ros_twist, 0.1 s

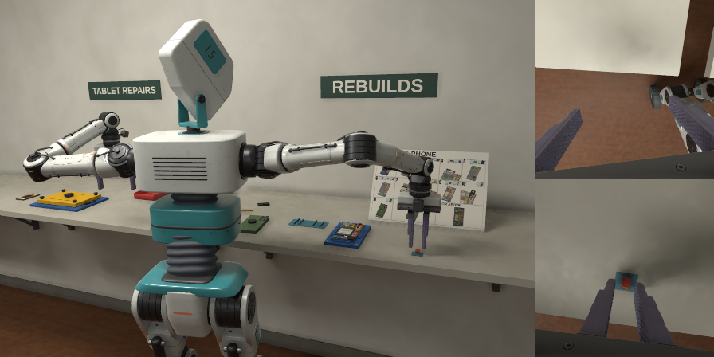R 148 -705 37, 0 0 -100, -20 -98 0, 28. L 269 410 179, 0 0 -100, 0 -100 0, 128. Base. Camera -1305 -526 616, 95 20 -24, 20 -98 -4

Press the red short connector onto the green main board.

right_twist: {linear: {x: 0.001, y: -0.003, z: -0.036}, angular: {x: 0.00, y: 0.00, z: -0.04}}
right_gripper: {position: 0.028}
left_twist: {linear: {x: 0.000, y: 0.000, z: 0.000}, angular: {x: 0.00, y: 0.00, z: 0.00}}
left_gripper: {position: 0.128}
cmd_vel: {linear: {x: 0.000, y: 0.000}, angular: {z: 0.00}}
